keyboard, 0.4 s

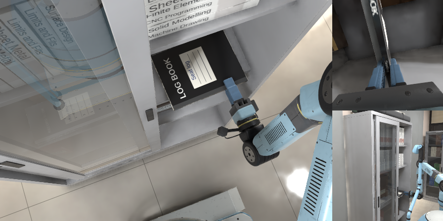R 191 1052 340, -39 0 92, 0 -100 0, 17. Camera 1057, 0 97 24, 100 0 0

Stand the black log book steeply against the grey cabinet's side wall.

> a1 r2 k1 j1 x17
